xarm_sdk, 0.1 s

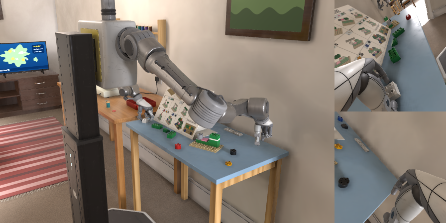R 572 -459 112, 1 0 -100, 94 33 1, 29, tips 15 19 122, 17 81 124, 7 47 80, -11 44 71. L 423 355 10, 0 0 -100, -49 87 0, 28, tips 15 -20 122, 17 -82 124, 7 -47 80, -11 -43 72. Base. Camera -511 -1299 687, 53 79 -31, 83 -56 -1
right.set_servo_cartesian([571.5, -459.1, 111.6, 179.5, 0.1, 109.2])
right.set_gripper_position(234)
right.move_thumb(14.6, 19.4, 122.2)
right.move_index(16.9, 81.2, 123.7)
right.move_middle(6.9, 47.1, 80.3)
right.move_ring(-10.7, 43.7, 71.0)
left.set_servo_cartesian([423.0, 354.6, 9.6, -180.0, -0.2, -150.6])
left.set_gripper_position(231)
left.move_thumb(14.6, -19.9, 122.4)
left.move_index(16.6, -81.8, 123.5)
left.move_middle(6.7, -46.8, 80.5)
left.move_ring(-10.9, -43.4, 71.6)
base.move(0.0, 0.0, 0.0)

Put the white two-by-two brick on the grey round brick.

right.set_servo_cartesian([571.6, -459.3, 111.4, 179.6, 0.1, 109.2])
right.set_gripper_position(238)
right.move_thumb(14.5, 19.3, 122.2)
right.move_index(16.9, 81.1, 123.8)
right.move_middle(6.9, 47.0, 79.7)
right.move_ring(-10.7, 43.5, 70.9)
left.set_servo_cartesian([423.1, 355.4, 1.3, -179.9, 0.2, -150.5])
left.set_gripper_position(229)
left.move_thumb(14.4, -19.9, 122.7)
left.move_index(16.6, -81.9, 123.6)
left.move_middle(6.6, -46.9, 80.9)
left.move_ring(-10.7, -43.7, 71.9)
base.move(0.1, 0.0, 0.0)
